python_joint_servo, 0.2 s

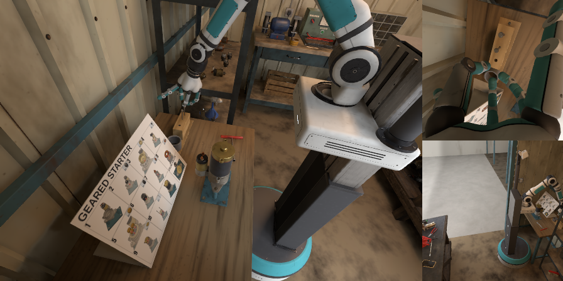R joints 7 37 112 1 14 -153, 618 -63 988, 29 -3 -96, -79 56 -26, 24, tips 0 -20 147, 112 -36 130, 12 16 146, -12 16 146, -112 -36 130. Torso joints 832. Camera 325 665 1498, 14 -70 -70, -96 -27 8
arm.servo_j([0.115, 0.651, 1.951, 0.009, 0.241, -2.668])
arm.gripper.move(0.024)
arm.move_thumb(0.000, -0.020, 0.147)
arm.move_index(0.112, -0.036, 0.130)
arm.move_middle(0.012, 0.016, 0.146)
arm.move_ring(-0.012, 0.016, 0.146)
arm.move_little(-0.112, -0.036, 0.130)
torso.move(0.832)

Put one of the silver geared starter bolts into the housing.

arm.servo_j([0.136, 0.773, 1.761, 0.004, 0.457, -2.675])
arm.move_index(0.113, -0.037, 0.129)
arm.move_middle(0.012, 0.016, 0.147)
arm.move_little(-0.113, -0.037, 0.129)
